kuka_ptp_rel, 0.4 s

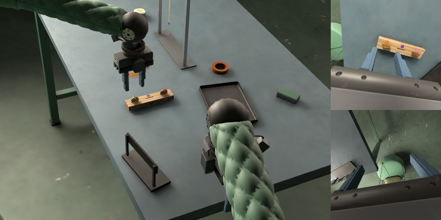R joints 103 36 -83 115 106 -98 81, 637 -43 193, 0 0 -100, 0 -100 0, 110. L joints -18 107 19 120 104 -81 -48, 594 508 86, 0 0 -100, 99 13 0, 41. Torso joints 462. Camera 231 -788 1152, 26 71 -66, 95 -32 2

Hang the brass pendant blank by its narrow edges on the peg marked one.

L: PTP_REL {A1 -1.09, A2 -0.14, A3 -0.42, A4 0.17, A5 -0.91, A6 1.11, A7 -1.51}
